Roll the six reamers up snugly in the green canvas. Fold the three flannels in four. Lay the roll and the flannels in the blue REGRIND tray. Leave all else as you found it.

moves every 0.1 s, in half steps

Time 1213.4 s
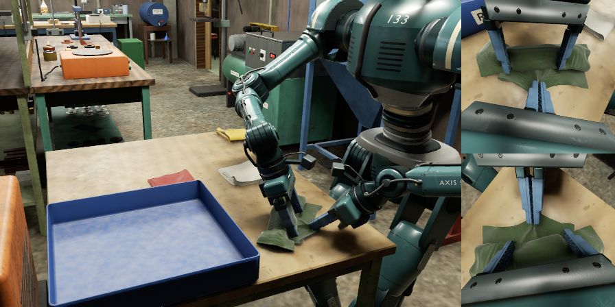C522 R539631459540591489474500403100e515572539 L550631457440570538553500585003e638566393

hold
hold
hold
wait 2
R498498501
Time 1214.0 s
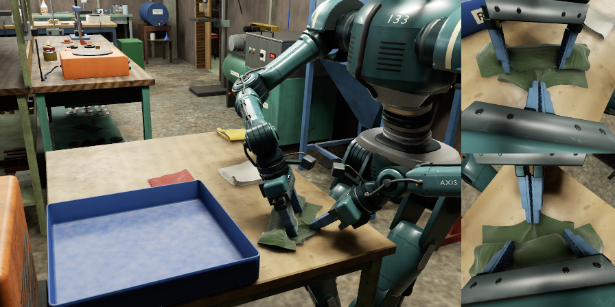C522 R539631459540591489474500403100e515572539 L551631457440570538553500585003e638565393

R500492500
R502482499502500504500
R504474498501500506500
R502470499502500513500
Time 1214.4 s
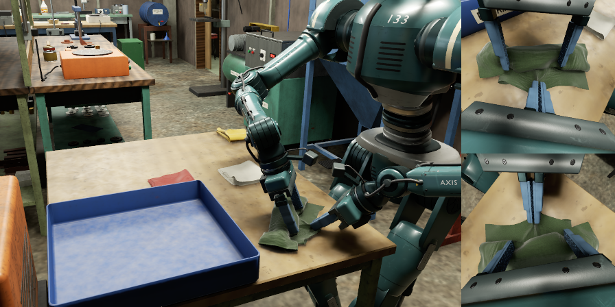C522 R539628459538592490474500403100e514571539 L551631457440570538553500585003e638565393

R498472501505500520500e487470488
R495476503507500523500
R493480504508500525500
R487488504507500528500
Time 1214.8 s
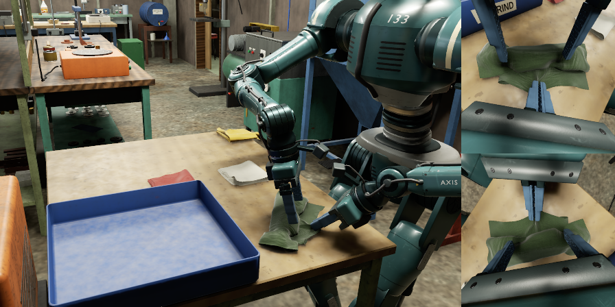C522 R539623460525597493474500403100e512565536 L551631457440571538553500585003e638565393

R481494507508500530500
R480500510507500528500
R484504508507500523500
R489508505505500515500
